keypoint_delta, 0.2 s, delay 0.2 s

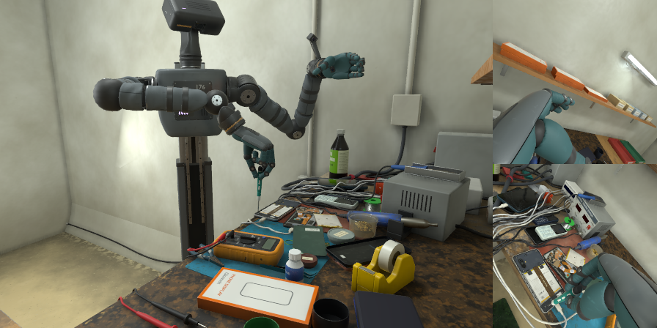R 33 214 841, 3 100 5, 99 -2 -12, 2, tips 15 37 124, 24 55 126, 6 53 125, -10 42 57, -22 41 53. L 250 -70 923, -39 24 -89, -87 23 44, 96, tips 15 12 123, 21 -106 124, 4 -106 125, -13 -107 122, -28 -104 102. Camera 342, 0 22 98, 100 1 0

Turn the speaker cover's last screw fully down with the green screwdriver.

R504501501501500493489500513t501508498i498494498m500497499r500500499l500501499 L500500500500500500500500500
